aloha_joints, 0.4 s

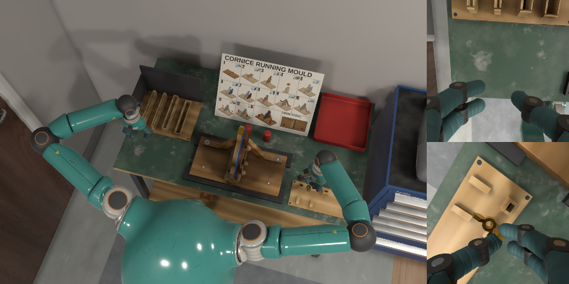R joints 98 105 -83 116 102 -74 -6, 412 -398 90, 0 4 -100, 79 62 2, 0, tips 0 -4 141, 12 9 144, -12 18 147. L joints 118 98 -83 125 -72 87 -37, 396 303 177, 0 0 -100, 1 -100 0, 28, tips 0 23 146, 12 -22 147, -12 -22 147. Torso joints 414. Base. Camera -265 -246 1718, 41 15 -90, 28 -96 -3
[2.054, 1.709, -1.455, 2.179, -1.253, 1.521, -0.652, 0.22, 0.000, 0.023, 0.146, 0.012, -0.022, 0.147, -0.012, -0.022, 0.147, 1.707, 1.831, -1.447, 2.033, 1.778, -1.292, -0.099, 0.00, 0.000, -0.004, 0.141, 0.012, 0.009, 0.144, -0.012, 0.018, 0.147, 0.414, 0.000, 0.000, 0.000]

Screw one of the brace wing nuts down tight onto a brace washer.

[2.056, 1.710, -1.453, 2.180, -1.251, 1.522, -0.652, 0.22, 0.000, 0.023, 0.146, 0.012, -0.022, 0.147, -0.012, -0.021, 0.146, 1.828, 1.715, -1.522, 1.997, 1.799, -1.330, -0.518, 0.00, 0.000, -0.002, 0.140, 0.012, 0.004, 0.142, -0.012, 0.018, 0.147, 0.413, 0.000, 0.000, 0.000]
